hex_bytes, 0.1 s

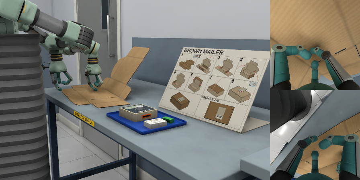R -396 282 1440, 5 100 6, 67 -8 74, 10, tips 0 0 147, 17 10 109, -17 10 108. L -234 313 1558, 3 100 0, -96 3 -28, 15, tips 0 -9 142, 16 -9 108, -16 -10 108. Base. Camera 1125, 0 20 98, 100 0 0

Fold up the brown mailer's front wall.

7F380983B800800800EDB800800800800800800800800800800800800800800800D19800812801800800800800800800800800800
